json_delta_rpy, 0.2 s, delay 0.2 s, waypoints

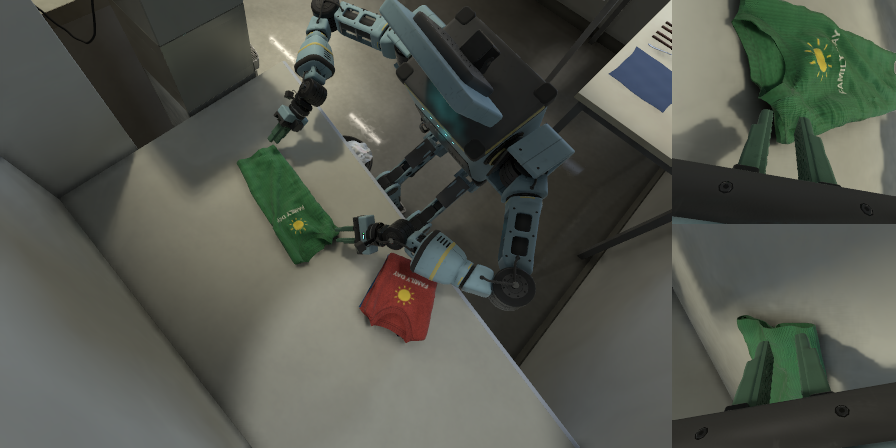R 539 -336 53, 73 0 -68, -68 -1 -73, 22. L 543 80 54, 48 -59 -65, -34 -81 48, 22. Base. Camera 855 373 1117, -28 -29 -92, -83 55 8

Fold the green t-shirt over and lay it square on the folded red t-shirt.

{"right": {"position": {"x": -10.8, "y": 0.4, "z": 25.0}, "rotation": {"roll": -0.3, "pitch": 0.7, "yaw": -0.1}, "grip": 0.26}, "left": {"position": {"x": -4.7, "y": 13.5, "z": 20.0}, "rotation": {"roll": -0.3, "pitch": -0.3, "yaw": -0.5}, "grip": 0.26}, "base": {"forward": -0.3, "left": 0.1, "turn_left": 0.0}}
